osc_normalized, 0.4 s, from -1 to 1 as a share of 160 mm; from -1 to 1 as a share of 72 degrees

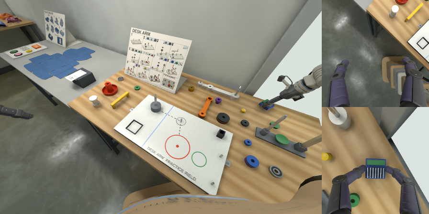R 395 -676 855, 29 5 -96, 18 -98 1, 44, tips 0 -30 146, 0 31 146. L 356 355 1079, 29 0 -96, 0 -100 0, 126, tips 0 75 146, 0 -74 147. Base. Head -13 49. Camera 101 -19 1322, 64 -14 -75, -22 -98 0

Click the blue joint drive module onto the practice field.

[-0.017, 0.277, 0.160, -0.104, -0.010, 0.297, 0.54, 0.000, 0.000, 0.000, 0.000, 0.000, 0.000, -0.003, -0.001, 0.001, 0.000, 0.000, 0.000, -1.00, 0.000, 0.000, 0.000, 0.000, 0.000, 0.000, 0.000, 0.000, 0.000, 0.000, 0.000]
